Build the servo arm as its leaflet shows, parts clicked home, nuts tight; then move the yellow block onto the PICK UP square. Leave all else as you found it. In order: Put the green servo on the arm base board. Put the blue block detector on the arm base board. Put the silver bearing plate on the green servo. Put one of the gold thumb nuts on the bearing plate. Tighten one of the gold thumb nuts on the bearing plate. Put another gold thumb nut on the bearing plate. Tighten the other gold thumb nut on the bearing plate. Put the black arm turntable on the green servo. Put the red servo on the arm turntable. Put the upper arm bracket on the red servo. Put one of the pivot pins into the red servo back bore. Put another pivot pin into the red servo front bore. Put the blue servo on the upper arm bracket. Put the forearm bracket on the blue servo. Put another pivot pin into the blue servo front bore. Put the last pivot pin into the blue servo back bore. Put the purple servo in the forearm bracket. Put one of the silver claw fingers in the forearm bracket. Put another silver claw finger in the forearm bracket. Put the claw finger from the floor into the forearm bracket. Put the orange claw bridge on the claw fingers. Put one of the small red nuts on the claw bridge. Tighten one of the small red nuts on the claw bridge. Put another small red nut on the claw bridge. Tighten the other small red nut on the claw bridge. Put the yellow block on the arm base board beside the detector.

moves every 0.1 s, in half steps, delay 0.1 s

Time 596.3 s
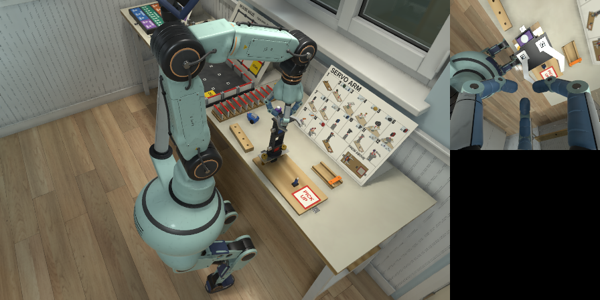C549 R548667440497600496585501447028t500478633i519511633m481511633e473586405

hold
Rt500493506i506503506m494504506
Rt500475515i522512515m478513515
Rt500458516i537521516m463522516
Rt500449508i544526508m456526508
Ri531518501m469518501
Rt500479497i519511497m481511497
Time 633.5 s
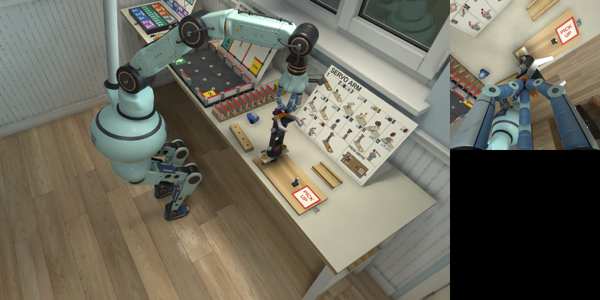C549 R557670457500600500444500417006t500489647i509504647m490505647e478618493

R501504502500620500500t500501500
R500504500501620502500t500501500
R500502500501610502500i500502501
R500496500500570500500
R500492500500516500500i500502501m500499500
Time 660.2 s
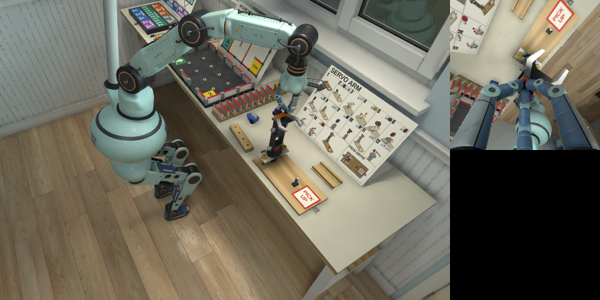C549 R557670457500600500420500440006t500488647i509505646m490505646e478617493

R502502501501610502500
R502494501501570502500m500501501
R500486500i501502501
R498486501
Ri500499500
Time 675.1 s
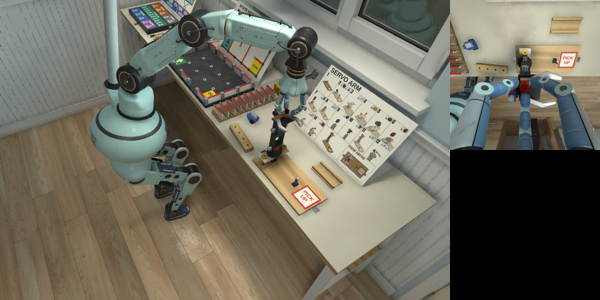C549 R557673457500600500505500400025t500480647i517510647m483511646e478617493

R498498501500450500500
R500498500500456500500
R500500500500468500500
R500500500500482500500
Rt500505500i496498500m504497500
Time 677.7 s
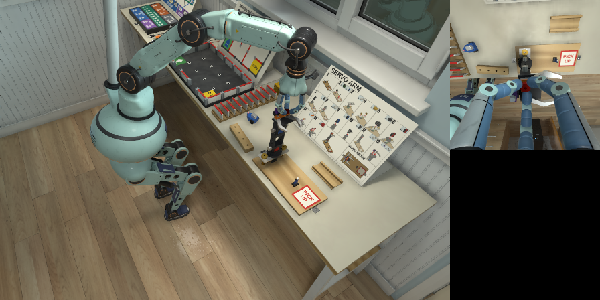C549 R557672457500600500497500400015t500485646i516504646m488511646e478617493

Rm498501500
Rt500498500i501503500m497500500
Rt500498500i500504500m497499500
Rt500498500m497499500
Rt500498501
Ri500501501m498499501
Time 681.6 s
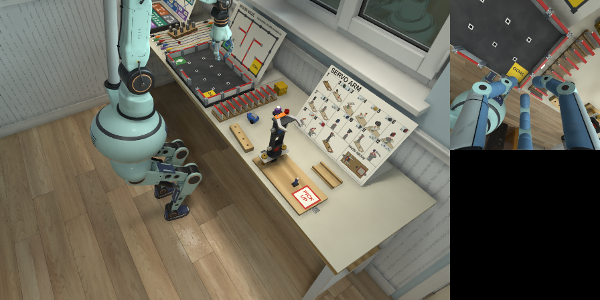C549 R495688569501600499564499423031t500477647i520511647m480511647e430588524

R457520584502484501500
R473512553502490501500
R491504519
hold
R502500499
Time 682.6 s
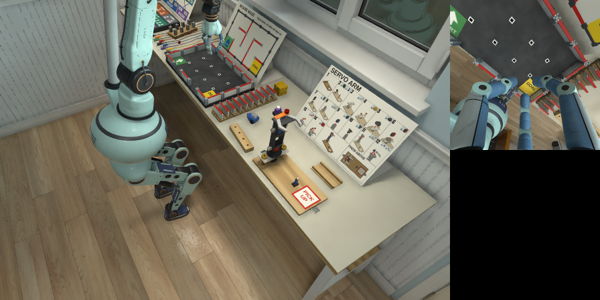C549 R484692589500600500574500432031t500477647i520511647m480511647e434590529

R451522594500482500500
R452520592500482500500
R450520592501484502500
R452520592502484501500
R452520592502482499500
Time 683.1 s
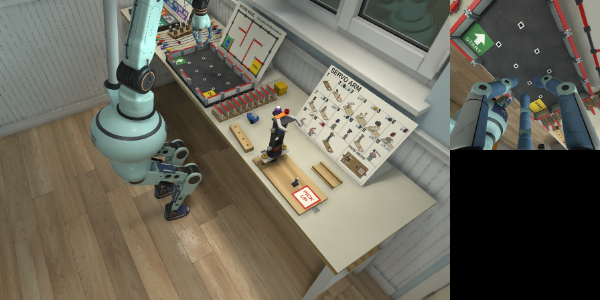C549 R470698614500600499584499445031t500477647i520511647m480511647e438595544

R450520592502482499500
R451522594502484501500
R453522594502484501500
R452520592502482501500
R450520592502482499500
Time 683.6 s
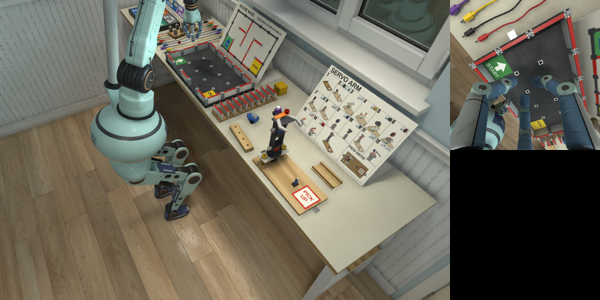C549 R457703639500600499591499459031t500477647i520511647m480511647e438604563

R450520592502482499500
R452520592502484501500
R452520592501484502500
R452520592500482500500
R452522592502482499500
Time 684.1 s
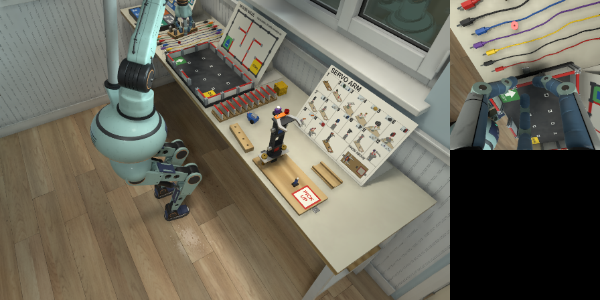C549 R443709664500600499597500475031t500477647i520511647m480511647e434619583

R457524584502484499500
R465528570502488499500
R475546546502492501500
R488562524502496501500
R498562509502498499500
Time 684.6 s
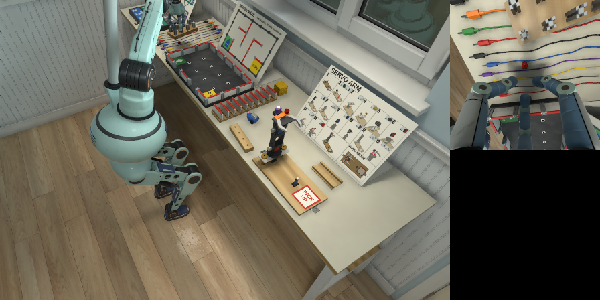C549 R432715684500600499599499487031t500477647i520511647m480511647e427641599

R501552502
R500530500
hold
hold
hold
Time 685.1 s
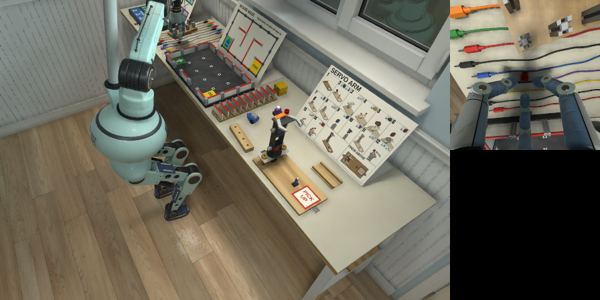C549 R432728686500600500599500488031t500477647i520511647m480511647e427645601

hold
R500514500
R498530501
R498538501
R500536500
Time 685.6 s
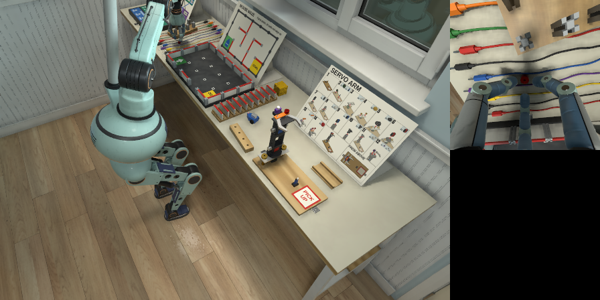C549 R431732686500600500599500488031t500477647i520511647m480511647e427646601

R501528502
R500518500
R500510500
hold
hold
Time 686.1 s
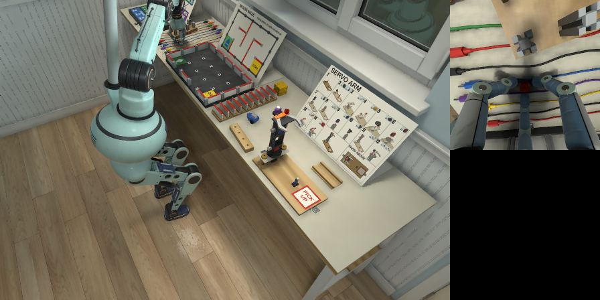C549 R431737686500600500599500488031t500477647i520511647m480511647e427649602

R498502501t500507500i494497500m506497500
Ri495498499m505498499
Rt500505498i494497497m507496497
Rt500506497i492495496m509495496
hold
Rt500504499i495497499
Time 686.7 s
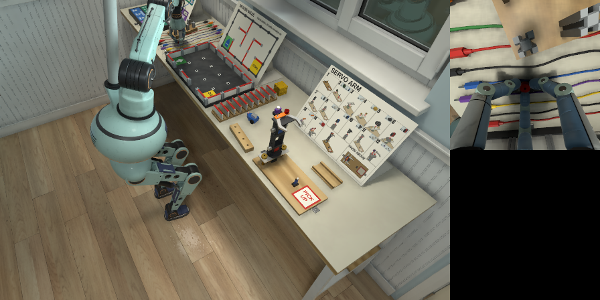C549 R431738686500600500599500488018t500483646i515509645m486508645e427649602

hold
hold
hold
R500480500
R500458500
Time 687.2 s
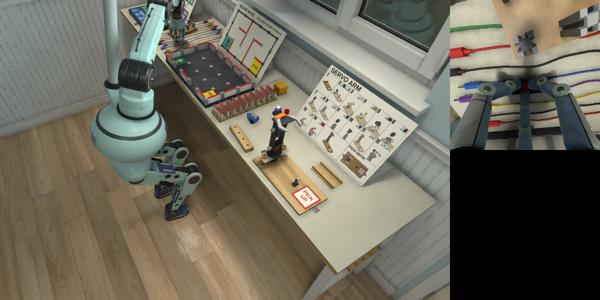C549 R431738686500600500599500488014t500484646i513507645m488507645e427649602

R501440496
R506432490500504500500
R514442469500510500500
R525456448500516500500
R536466428498522501500
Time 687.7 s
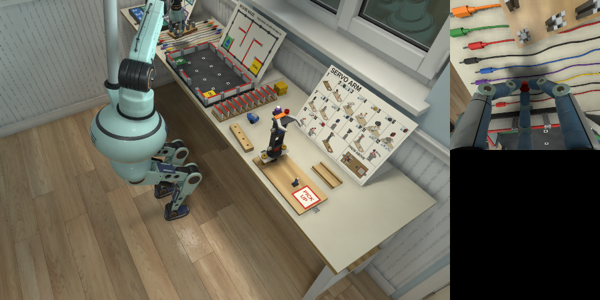C549 R433723683500600501599500485014t500484646i513507645m488507645e428639598

R541472414498526501500
R545476407498528501500
R545476405498528501500
R545476405498528501500
R545476407498528499500
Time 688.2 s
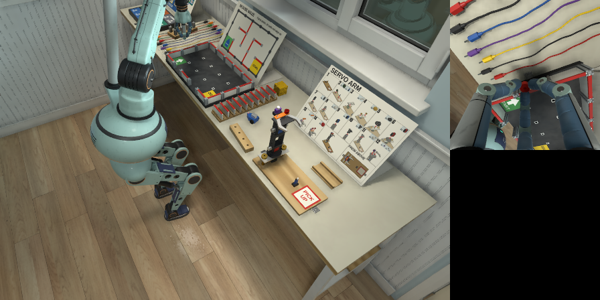C549 R444715660500600501592500462014t500484646i513507645m488507645e435617580

R545476407498528499500
R545476407498528501500
R545476407498528501500i495497498m503498499
R545474407498528499500
R544476409498528499500
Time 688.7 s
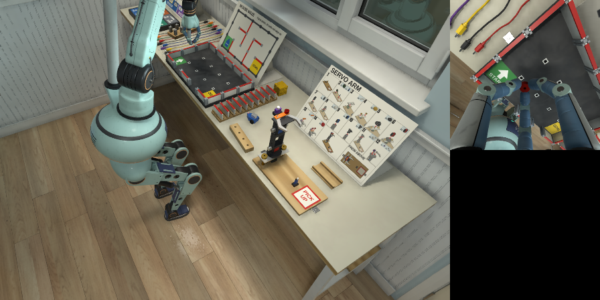C549 R457709634500600500579500439014t500484646i513507645m488507645e439603560

R546476409498528501500
R545476407498528501500
R545476407498528499500
R545476407498528499500
R546476409499528498500
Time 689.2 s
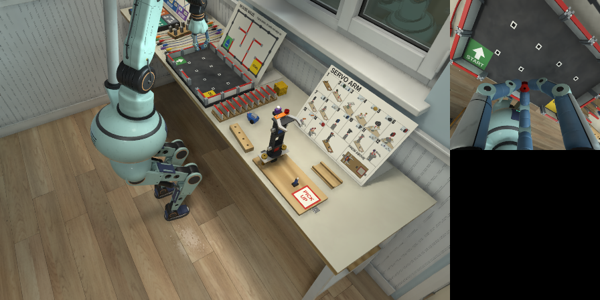C549 R468703611500600500562500422014t500484646i512507645m487507645e438594541

R545474407500528500500
R545474407498528501500
R546476409498528499500
R546476409498528499500
R547476406498528499500
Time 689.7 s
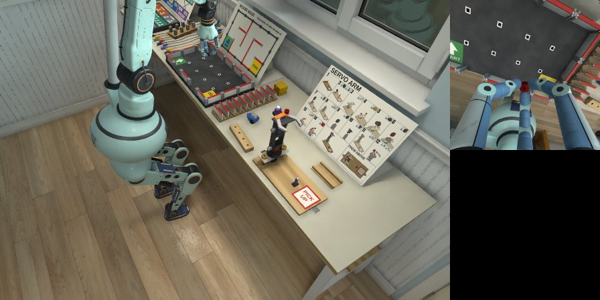C549 R482696583500600501537500407014t500484646i512507645m487507645e431589527

R547476406498528499500
R546474409498528499500
R542476416498526501500
R527486447498516501500
R511496480
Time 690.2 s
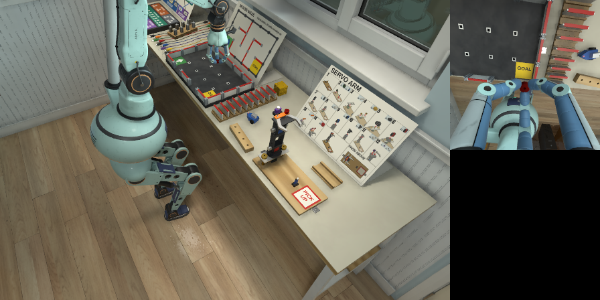C549 R494689559500600500511500401014t500484646i512507645m487507645e425587521

R504500499498500499500
hold
R505498495498502499500
R521490461500512500500
R536480426500522500500
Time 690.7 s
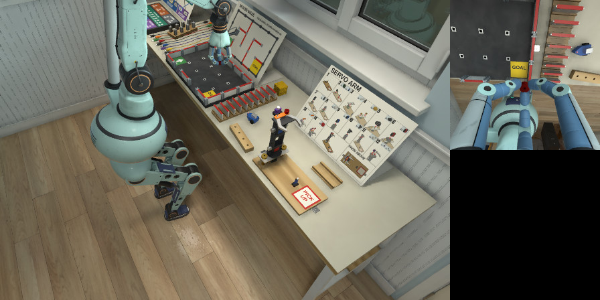C549 R496688556501600499508499400014t500484646i512507645m487507645e425587521

R544476409500528500500
R545476407500528500500
R545476407498528499500
R545476407498528499500
R545476407498528499500
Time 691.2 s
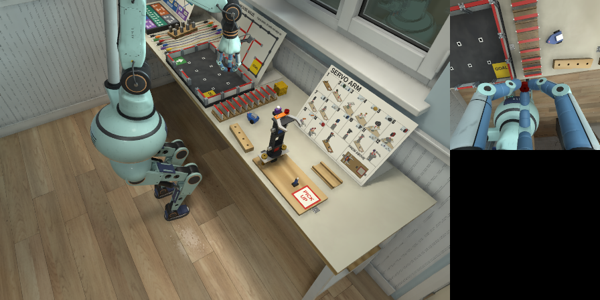C549 R507682533501600500484500401014t500484646i512507645m487507645e426588523

R547476404498528501500
R545476407498528501500
R547476406498528499500
R547476406498528499500
R545476407499528498500
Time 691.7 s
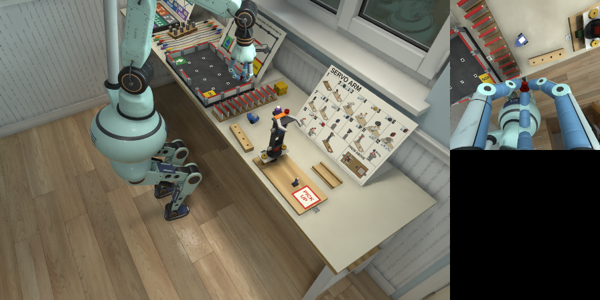C549 R520676507501600499458500409014t500484646i512507645m487507645e436590522

R545476407499528498500
R545476407498528501500
R545478407498528501500
R545478407498528499500
R546476409498528499500
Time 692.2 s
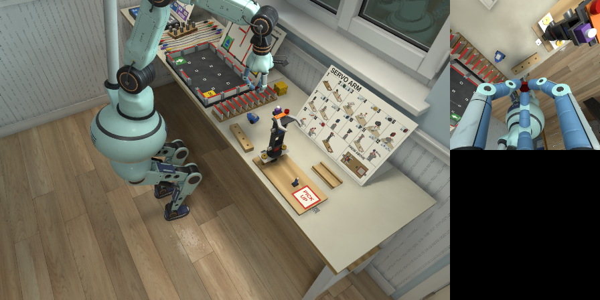C549 R533669481500600500436500424014t500484646i512507645m487507645e452595513

R546476409499528498500
R544478411499526498500
R540482419498524501500i495497497m505498498
R530490436498520501500
R521502457499514498500
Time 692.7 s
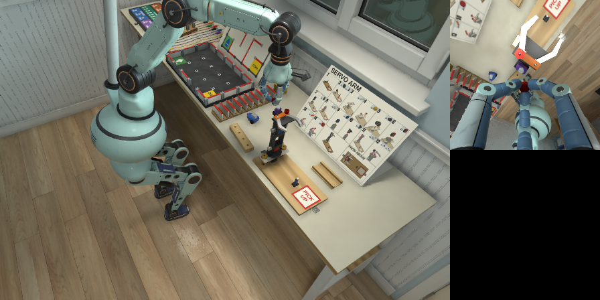C549 R545663457501600499418500442014t500484646i512507645m487507645e467606498

R511518480
R502530493
R500530500
R500522500
R500512500
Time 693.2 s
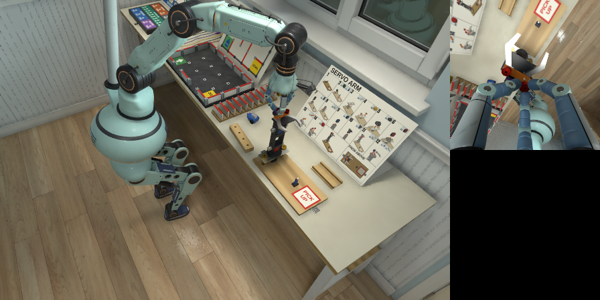C549 R548668451501600499415501448014t500484646i512507645m487507645e471610494

hold
hold
hold
hold
R500506500503502503500
R500510500503504505500
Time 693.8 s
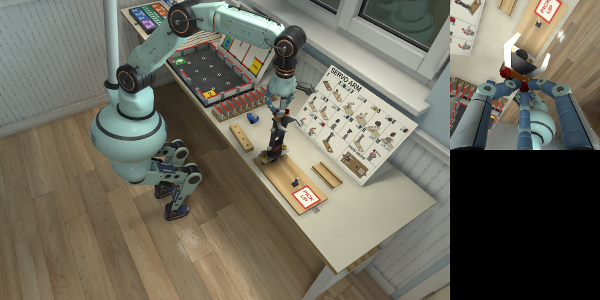C549 R548669451501600499415500448014t500484646i512507645m487507645e470610494

R502512499
R500510500
R500508500
R500508500
hold
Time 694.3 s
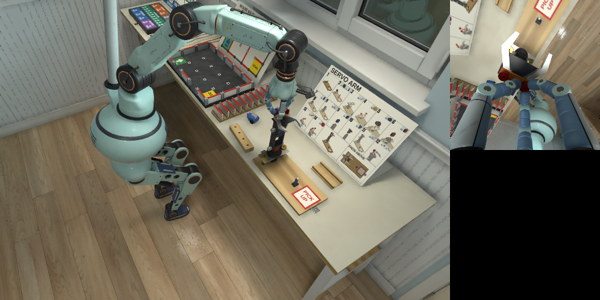C549 R548672451499600500414499449014t500484646i512507645m487507645e472611493

hold
hold
hold
hold
Rt500501500i498498499m502499499
Rt500501500i499500500m501500500
Rt500498500i501501500m499501500
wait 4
Rt500499500i502501500m498501500
hold
hold
Rt500498501i502501501m497501501
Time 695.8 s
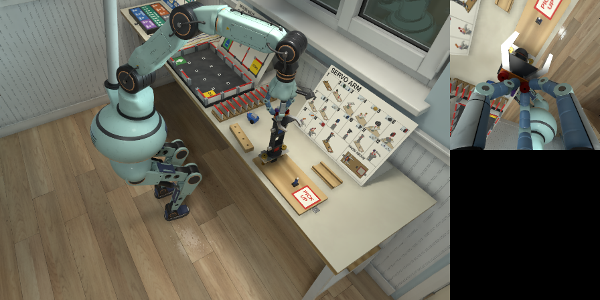C549 R548673451499600500414499449019t500481646i515509645m485508645e472611493

Ri502501501m497502501
Ri503501501
Rt500499500i502501501
Rt500499500
hold
R500488500
R501468502
R501466502499476498500
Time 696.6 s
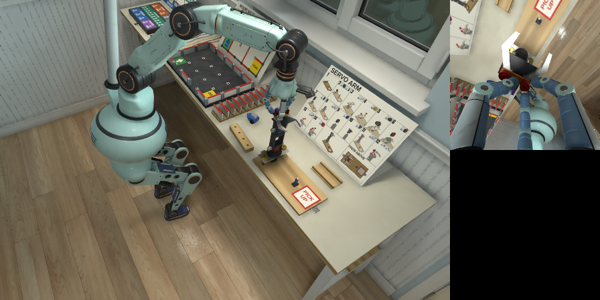C549 R548671451499600500414499449026t500479647i518510646m482510646e472611493

R500486500499432498500
R502500499499402498500t500505500i496498500m508495500
R502502499500394500500
R500500500500392500500t500505500i496498500m504498500
R500502500500392500500t500505500i496497500m504498500
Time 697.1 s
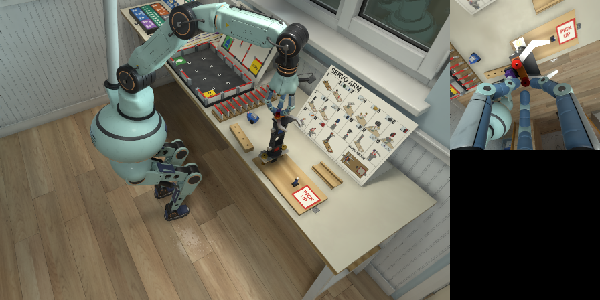C549 R548668452500600500461500408018t500482647i516509647m486507647e471611493

R500500500500392500500t500505500i496497500
R500500500500392500500i496497500
R500500500500392500500t500507497i491495495m509495495
R500500500500392500500t500501499i499500499m501499499
R500500500500392500500t500500501i500500501m499501500
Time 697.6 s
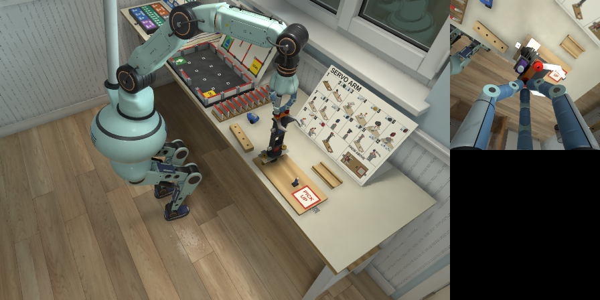C549 R548668452500600500567500425002t500491646i508504645m493504645e471611493

R500500500500392500500t500498501m497502502
R500500500500392500500t500499501
R500500500500392500500
R500500500500392500500
R500500500500392500500
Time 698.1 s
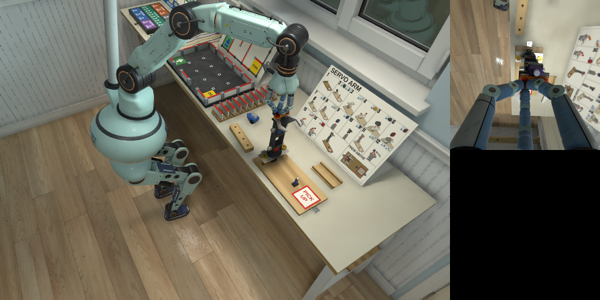C549 R548668452500600500598500518007t500489647i510505647m490506647e471611493

R500500500500392500500
R500500500500392500500
R500500500500392500500
R500500500500392500500
R500502500500416500500
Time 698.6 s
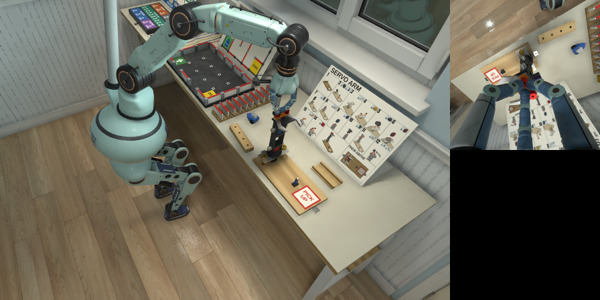C549 R548668452500600500535500593007t500489647i510505647m490506647e472611493

R500504500500460500500
hold
hold
hold
R500508500
R500514500500508500500
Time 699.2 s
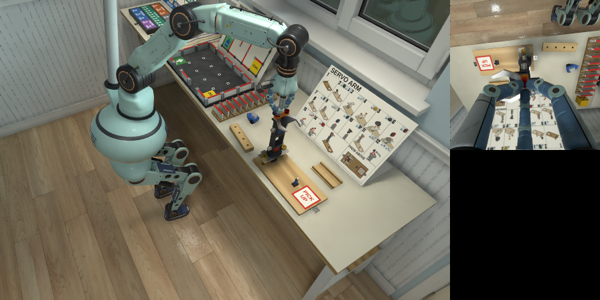C549 R548668452500600500508500600007t500489647i510505647m490506647e472611493

R500510500500550500500
R500502500500594500500
R500502500500616500500
R500502500500620500500i499500499
R500502500500620500500
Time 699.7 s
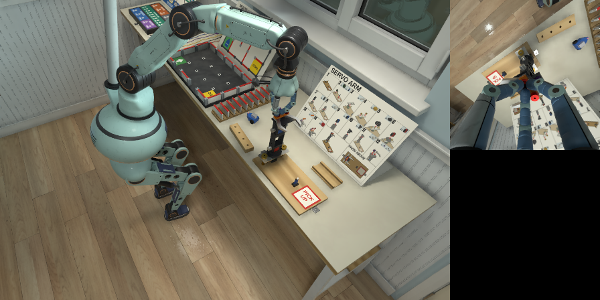C549 R548670452500600500562500578006t500489647i510505647m491506647e471611494

R500504500502618499500m500499500
R500502500502618499500
R500502500501618502500
R500504500501618502500i501500501
R500504500500620500500
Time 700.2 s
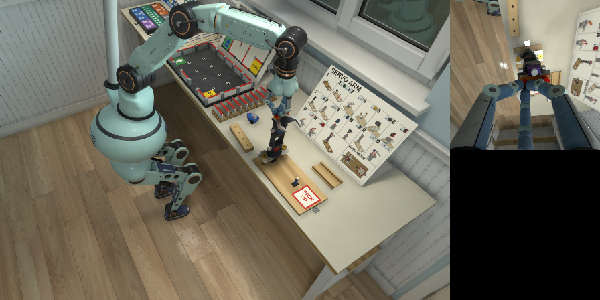C549 R548670452500600500598500478006t500489647i509505646m491506647e471611494

R500502500500620500500m499498500
R500502500502618499500m498498500
R500504500502616499500i500501500
R500504500501620502500
R500502500501618502500
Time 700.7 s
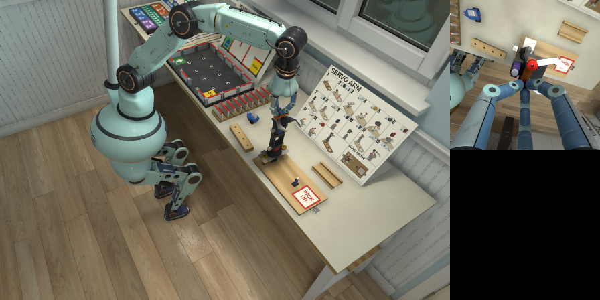C549 R548670451501600500523500403006t500489647i510505647m490505646e471611494

R500502500500618500500
R500502500500618500500m500499501
R500502500500620500500i500502500
R500502500500620500500m501501500
R500502500500618500500
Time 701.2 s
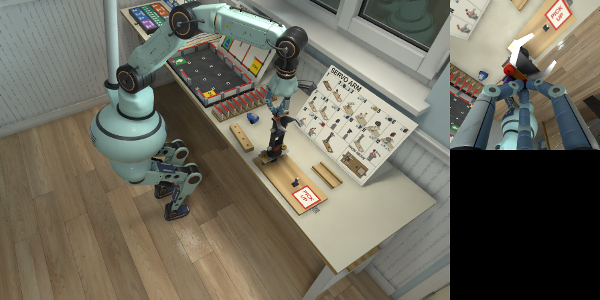C549 R548670451500600500422500437006t500489647i510505646m490505647e471611494

R500502500501618502500
R500502500501610502500
R502496499500568500500
R500490500500516500500i500500501
R500492500500454500500i500499500
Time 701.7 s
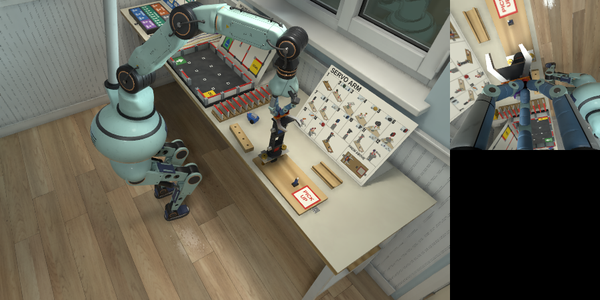C549 R548669451500600500404500528007t500489647i510507646m491506646e472611493

R500496500500406500500
R500500500500384500500
R500500500499382498500
R500500500499382498500
R500500500500382500500
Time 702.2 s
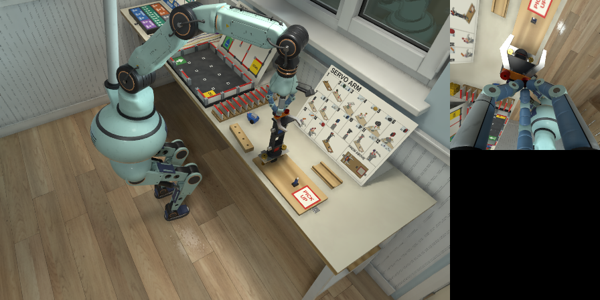C549 R548668451500600500413500451006t500489647i510506646m491506646e471611493

R500500500500382500500
R500500500500382500500
R498500501500382500500
R500500500500382500500
R500500500500382500500
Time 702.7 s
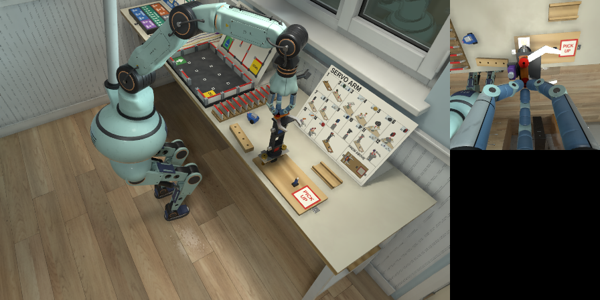C549 R548668452500600500495500400006t500489647i510506646m491506646e471611494

R500500500500382500500
R500500500500382500500
R500500500500382500500
R500500500500382500500
R500500500500382500500
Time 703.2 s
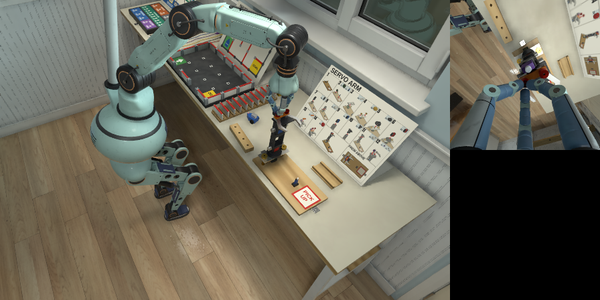C549 R548668452500600500593500462006t500489647i510506646m491506646e471611494

R500500500500382500500
R500500500500382500500
R500500500500382500500
R500500500500380500500
R500500500500380500500
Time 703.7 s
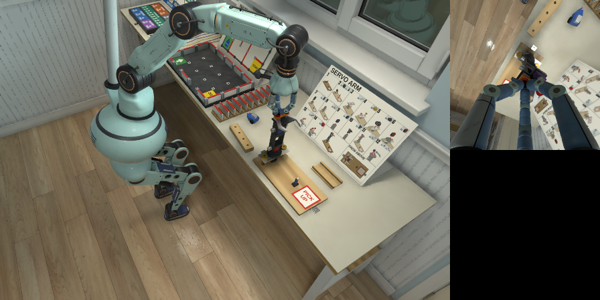C549 R548668452500600500582500557006t500489647i510506646m491506646e472611493

R500500500499390498500
R500500500499432498500
R500500500500476500500
hold
hold
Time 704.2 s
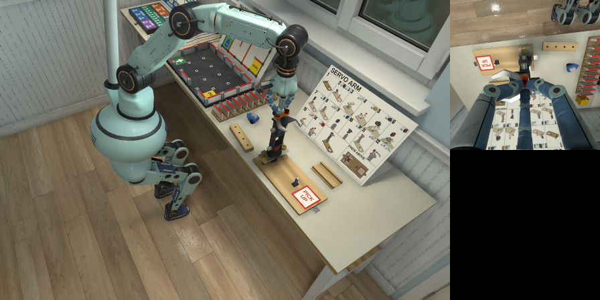C549 R548668452500600500508500600006t500489647i510506646m491506646e471611493

R500506500
R500512500500510500500
R500510500500550500500
R500504500500594500500
R500504500501614502500
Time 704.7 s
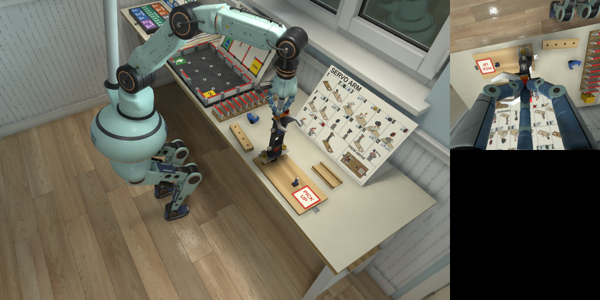C549 R548670452500600500524500597006t500489647i510506646m491506646e471611493

R500502500501620502500
R500502500500620500500
R500504500500620500500
R500502500500620500500m499500501
R500502500501620502500
